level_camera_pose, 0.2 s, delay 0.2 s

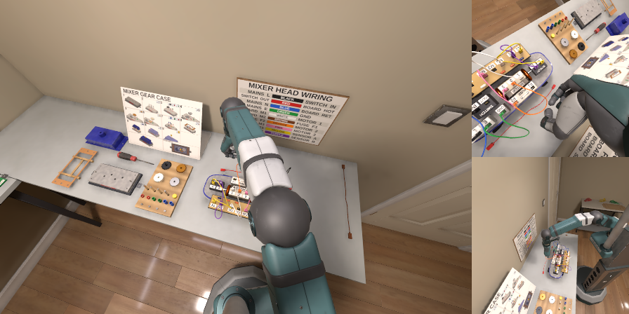R 22 639 400, 59 80 -9, -79 60 14, 2, tips 17 34 106, 18 59 108, 6 43 75. Base. Head 82 58. Camera 855, 0 85 53, 100 0 0
R505660350559580491421560514002t500500500i500500500m500500500 B500500500 E500500

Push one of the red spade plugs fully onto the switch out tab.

R506665355560579490421561508001i499500500
